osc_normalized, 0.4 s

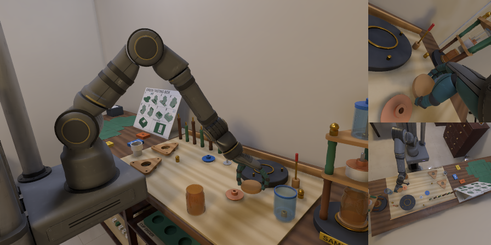R 460 -252 71, 0 0 -100, 50 -87 0, 59, tips 13 4 105, 17 76 106, 3 76 105. Base. Camera -94 -618 492, 60 74 -30, 76 -65 -8

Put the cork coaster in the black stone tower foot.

[0.568, 0.190, 0.050, -0.005, 0.007, 0.251, -0.10, 0.000, 0.000, 0.000, 0.000, 0.000, 0.000, 0.000, 0.000, 0.000, 0.000, 0.000, 0.000]
